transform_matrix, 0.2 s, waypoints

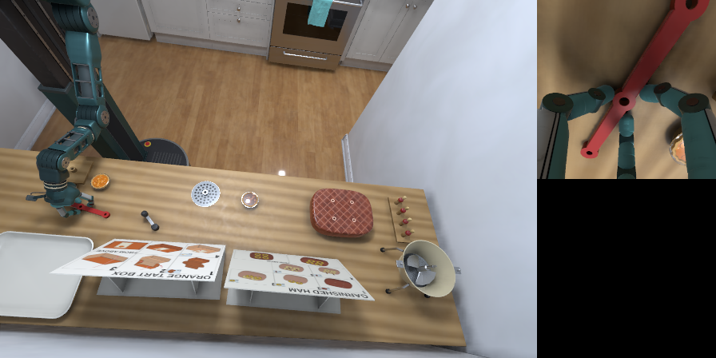R 84 -548 16, 0 0 -100, 22 98 0, 34, tips 0 -25 153, 22 13 153, -22 13 153. Base. Camera 742 -857 980, 7 47 -88, 99 6 11
matrix: -0.976 0.216 -0.004 0.084 0.216 0.976 0.001 -0.548 0.004 0.001 -1.000 0.016; gripper: 0.034; thumb: 0.000 -0.025 0.153; index: 0.022 0.013 0.153; middle: -0.022 0.013 0.153
base: 0.000 0.000 0.000

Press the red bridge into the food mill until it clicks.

matrix: -0.976 0.216 -0.004 0.084 0.216 0.976 0.000 -0.548 0.004 -0.001 -1.000 0.015; gripper: 0.025; thumb: 0.000 -0.021 0.153; index: 0.019 0.011 0.153; middle: -0.018 0.010 0.153
